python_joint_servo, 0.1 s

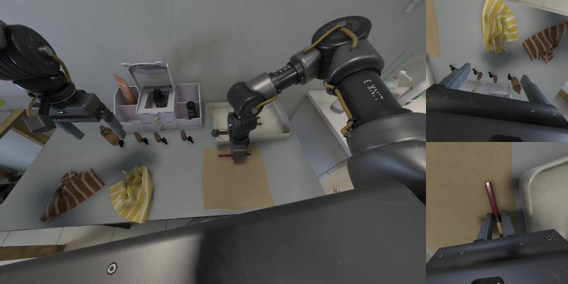R joints 99 21 -118 124 -65 -7 108, 407 -161 14, 1 0 -100, 99 -14 1, 19. L joints 134 37 -116 127 -71 29 -12, 420 251 241, 0 1 -100, 17 99 0, 110. Torso joints 622. Base. Head -11 55. Camera 121 -13 557, 56 -11 -82, -19 -98 0
right.servo_j([1.733, 0.364, -2.059, 2.172, -1.130, -0.115, 1.884])
right.gripper.move(0.019)
left.servo_j([2.336, 0.642, -2.019, 2.222, -1.243, 0.502, -0.218])
left.gripper.move(0.110)
torso.move(0.622)
base.move(0.000, 0.000, 0.000)
head.move(-0.189, 0.967)

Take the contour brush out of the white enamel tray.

right.servo_j([1.748, 0.364, -2.057, 2.180, -1.130, -0.103, 1.891])
right.gripper.move(0.026)
left.servo_j([2.336, 0.642, -2.019, 2.222, -1.243, 0.501, -0.217])
